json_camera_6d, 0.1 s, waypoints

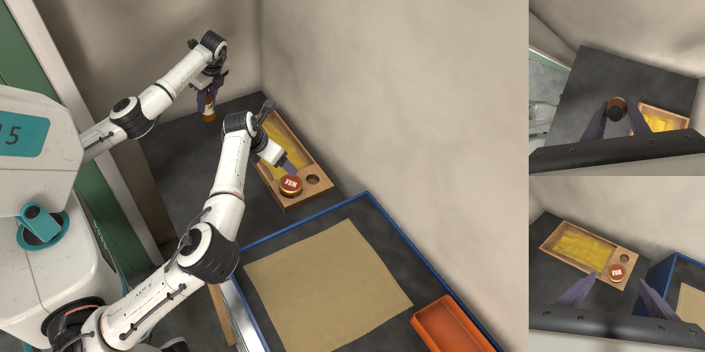R 40 -41 1047, 36 26 90, 71 55 -44, 98. L -194 -239 1251, -20 47 86, 60 -63 49, 41. Camera 1014, -1 -62 -79
{"right": {"position": [0.040, -0.041, 1.047], "rotation": [0.603, -0.798, -0.012, 0.714, 0.545, -0.440], "gripper": 0.098}, "left": {"position": [-0.194, -0.239, 1.251], "rotation": [-0.773, -0.615, 0.154, 0.600, -0.632, 0.490], "gripper": 0.041}}

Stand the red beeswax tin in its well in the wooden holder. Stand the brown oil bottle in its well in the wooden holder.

{"right": {"position": [0.037, -0.046, 1.036], "rotation": [0.602, -0.798, -0.014, 0.713, 0.545, -0.441], "gripper": 0.098}, "left": {"position": [-0.183, -0.235, 1.249], "rotation": [-0.749, -0.638, 0.181, 0.635, -0.610, 0.474], "gripper": 0.031}}
